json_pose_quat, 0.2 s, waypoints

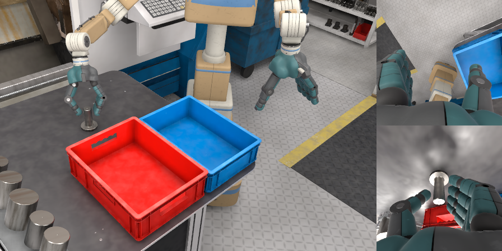R 581 -525 87, 34 13 -93, -34 94 1, 44, tips 0 -36 180, 43 34 183, 14 34 183, -14 34 183, -43 34 183. L 705 214 288, 1 13 -99, 36 -93 -12, 156, tips 0 97 180, 43 -93 183, 14 -93 183, -14 -93 183, -43 -93 183. Camera 1826 -126 990, -80 1 -61, -4 100 7
{"right": {"position": [0.581, -0.525, 0.087], "rotation": [0.184, -0.169, 0.968, 0.035], "gripper": 0.044, "thumb": [0.000, -0.036, 0.180], "index": [0.043, 0.034, 0.183], "middle": [0.014, 0.034, 0.183], "ring": [-0.014, 0.034, 0.183], "little": [-0.043, 0.034, 0.183]}, "left": {"position": [0.705, 0.214, 0.288], "rotation": [0.062, -0.981, -0.182, -0.015], "gripper": 0.156, "thumb": [0.000, 0.097, 0.180], "index": [0.043, -0.093, 0.183], "middle": [0.014, -0.093, 0.183], "ring": [-0.014, -0.093, 0.183], "little": [-0.043, -0.093, 0.183]}}

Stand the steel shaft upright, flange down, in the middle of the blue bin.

{"right": {"position": [0.584, -0.524, 0.080], "rotation": [0.184, -0.169, 0.968, 0.034], "gripper": 0.046, "thumb": [0.000, -0.038, 0.180]}, "left": {"position": [0.705, 0.213, 0.289], "rotation": [0.061, -0.981, -0.182, -0.014]}}
